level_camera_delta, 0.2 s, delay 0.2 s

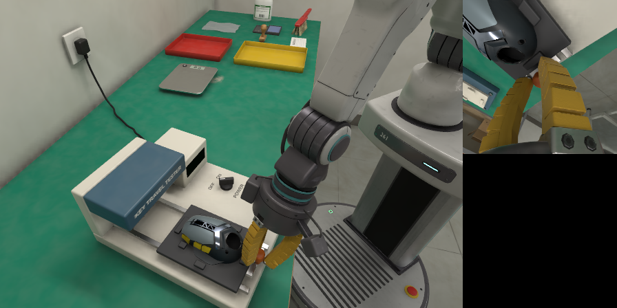R 57 463 254, -26 94 -20, 79 33 52, 21. Camera 533, 1 66 75, 100 -2 0

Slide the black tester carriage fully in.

R439501530501500506492
